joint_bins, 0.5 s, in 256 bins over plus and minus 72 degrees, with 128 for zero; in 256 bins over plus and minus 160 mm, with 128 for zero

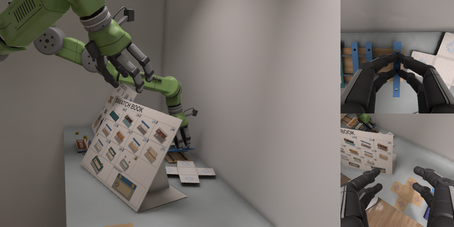R joints 19 -14 94 42 90 -137 82, 553 -200 400, 33 52 -79, 84 -54 0, 63, tips 18 -40 147, 18 40 147, -18 40 147, -18 -40 147. L joints 14 20 38 20 17 -74 122, 641 349 71, 25 11 -96, 41 -91 0, 0, tips 18 6 146, 18 -7 146, -18 -10 146, -18 9 146. Torso joints 842. Base. Camera 745 -931 496, -12 97 -22, 99 14 6

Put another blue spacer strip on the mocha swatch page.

128 128 128 128 128 128 128 130 128 128 128 128 128 128 128 128 128 128 128 128 132 106 166 144 150 91 117 0 128 128 128 128 128 128 128 128 128 128 128 128 128 128 128 128
